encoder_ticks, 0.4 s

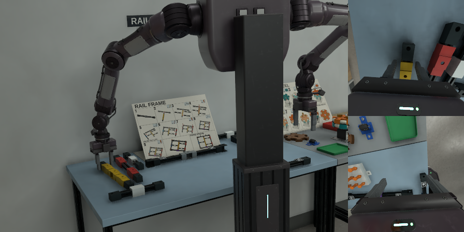R joints 75 83 -119 112 -49 -16 13, 299 -388 151, 0 0 -100, -99 -17 0, 110. L joints 60 48 -125 45 -32 20 -56, 428 524 24, 0 0 -100, 34 -94 0, 50. Torso joints 901. Base. Camera -1293 496 602, 96 -17 -21, -19 -98 -6
2899,2997,699,3317,1493,1862,2193,110,2732,2598,626,2556,1686,2272,1413,50,901,0,0,2048

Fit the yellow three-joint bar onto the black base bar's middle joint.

2899,2997,699,3317,1493,1862,2193,110,2715,2582,628,2529,1696,2281,1416,50,901,0,0,2048
